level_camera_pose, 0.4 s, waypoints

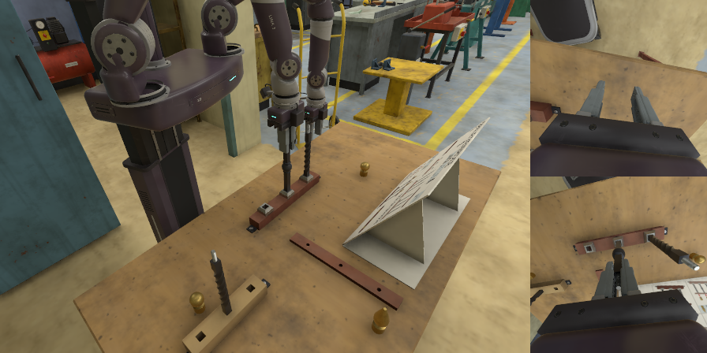R 40 421 702, 1 100 0, 68 -1 73, 14. L 165 562 1018, 0 100 -1, 68 1 73, 48. Base. Camera 629, -3 60 80, 100 5 0
R510605425501600500568499573014 L541641505500600499568501573048 B500500500

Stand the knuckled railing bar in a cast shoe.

R510607425500600499568501573000 L541641505500600500568500574048
